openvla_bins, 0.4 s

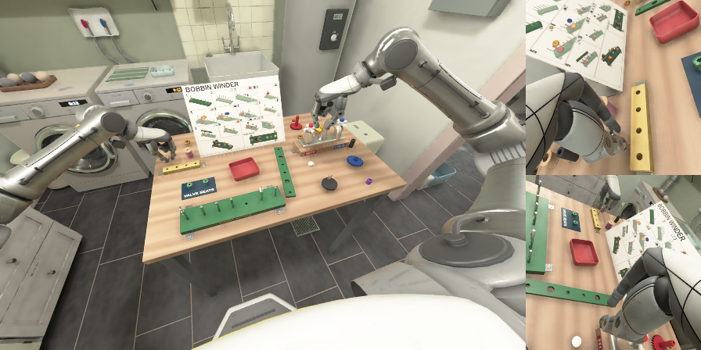R 191 -161 560, 0 67 74, -95 -22 20, 5, tips 16 36 134, 17 66 136, 7 47 80, -11 43 71. L -364 -66 677, 0 67 74, -73 51 -46, 0, tips 17 -40 135, 17 -63 136, 7 -47 80, -11 -43 71. Base. Head -18 48. Camera 513, 0 -67 -74

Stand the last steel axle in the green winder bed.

128 128 128 128 128 128 12 128 128 128 128 128 128 128 128 128 128 128 128 128 121 120 128 132 132 0 129 123 126 129 133 126 128 128 126 128 128 127 128 128 128 128 128
